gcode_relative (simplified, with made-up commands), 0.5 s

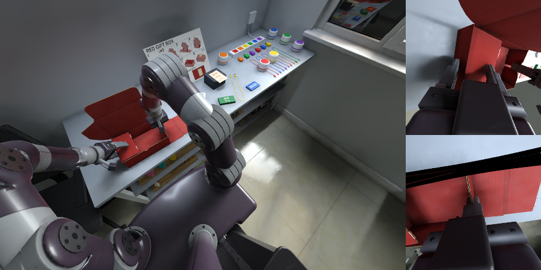R 467 -130 57, 10 -1 -100, -3 -100 0, 3. L 468 94 81, 31 -46 -83, -3 -88 48, 64. Base. Camera -9 -41 710, 39 -32 -86, -63 -78 0

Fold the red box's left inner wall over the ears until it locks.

T1 G91 G1 X0.0 Y0.0 Z0.0 A0.0 B0.0 C0.0 S0.0
T2 G91 G1 X1.3 Y3.6 Z-26.4 A10.9 B6.4 C-2.1 S42.8
